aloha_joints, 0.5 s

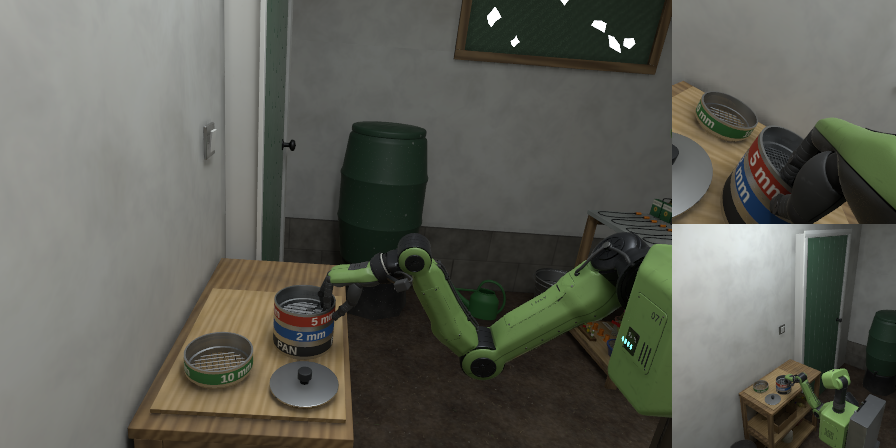R joints 36 9 112 -95 9, 626 -222 108, 29 -5 -96, 94 -18 29, 1, tips 15 36 124, 19 52 126, 4 51 125, -13 53 122. Torso joints 548. Base. Camera 622 657 622, 1 -94 -34, -100 -3 7
[0.637, 0.153, 1.952, -1.655, 0.163, 0.01, 0.015, 0.036, 0.124, 0.019, 0.052, 0.126, 0.004, 0.051, 0.125, -0.013, 0.053, 0.122, 0.548, 0.000, 0.000, 0.000]

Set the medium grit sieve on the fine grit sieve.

[0.638, 0.152, 1.953, -1.655, 0.162, 0.08, 0.015, 0.032, 0.125, 0.019, 0.056, 0.126, 0.004, 0.055, 0.125, -0.013, 0.058, 0.122, 0.548, 0.000, 0.000, 0.000]
